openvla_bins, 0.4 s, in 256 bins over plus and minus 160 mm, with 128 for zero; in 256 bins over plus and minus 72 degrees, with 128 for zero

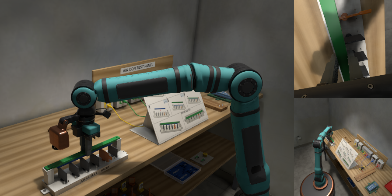R -225 195 1038, -6 93 36, 73 28 -62, 19. Base. Camera 649, 6 -93 -36

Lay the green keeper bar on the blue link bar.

128 128 128 129 128 128 75 128 128 128
